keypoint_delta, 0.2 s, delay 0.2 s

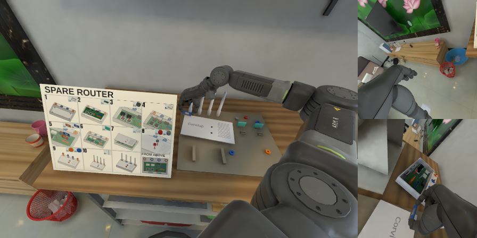R 70 443 497, 0 100 0, -95 0 32, 22, tips 15 21 124, 15 72 126, 6 45 64, -10 42 58, -21 41 52. L -483 203 -154, 0 100 0, 76 0 -65, 96, tips 15 12 123, 21 -106 124, 4 -106 125, -13 -107 122, -28 -104 102. Base. Head -39 40. Camera 531, 5 71 71, 100 -7 0

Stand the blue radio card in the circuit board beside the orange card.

R387502534483500506514499500t501507499i501493499m500500500r500499500l500500500 L499500500
